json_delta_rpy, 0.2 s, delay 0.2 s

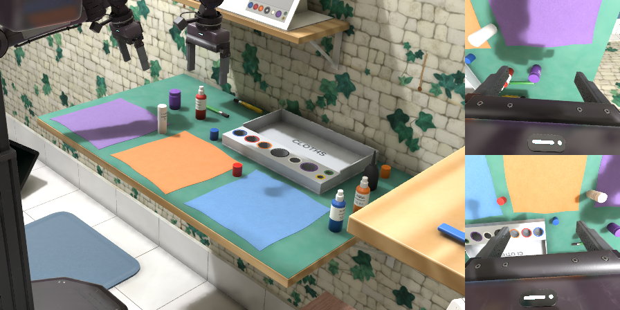R 405 -239 235, 0 0 -100, 0 100 0, 110. L 426 88 163, 23 -14 -96, 18 98 -10, 110. Base. Camera -683 -1385 852, 64 61 -48, 71 -70 5

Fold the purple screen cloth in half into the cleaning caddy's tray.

{"left": {"position": {"x": -14.5, "y": 12.2, "z": -15.7}, "rotation": {"roll": 4.0, "pitch": 1.1, "yaw": -12.4}}}
